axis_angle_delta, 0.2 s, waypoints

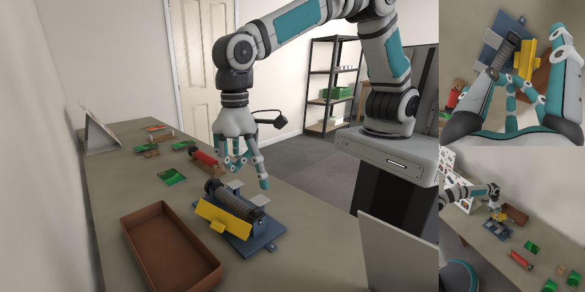R 650 101 192, 1 -1 -100, 100 -3 1, 0, tips 0 -2 138, 92 -30 144, 6 5 142, -6 5 142, -92 -30 144. Base. Camera 794 523 421, -23 -90 -36, -96 26 -6

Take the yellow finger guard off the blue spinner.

position: -5.0 4.5 0.0; rotation: 0.01 0.02 -1.00 16.1; gripper: 0.5; thumb: 0.0 -0.9 0.9; index: 2.1 -0.7 -1.5; middle: 0.0 0.3 0.4; ring: 0.0 0.4 0.5; little: -2.1 -0.7 -1.5
base: 0.0 0.0 0.0
